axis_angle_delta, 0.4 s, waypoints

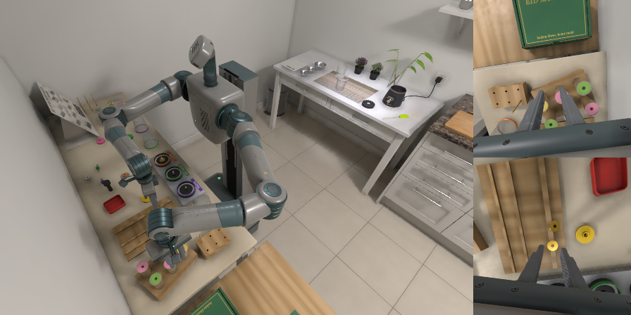R 521 170 72, 0 0 -100, -27 -96 0, 37. L 582 520 176, 0 0 -100, 100 0 0, 35. Base. Camera 632 909 1048, -44 -53 -72, -78 63 0

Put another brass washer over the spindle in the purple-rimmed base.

right position: -0.1 -0.2 -4.5; rotation: 0.98 0.21 -0.03 0.3
left position: 0.0 -0.3 0.1; rotation: 0.96 -0.18 0.20 0.1
base: 0.0 0.0 0.0
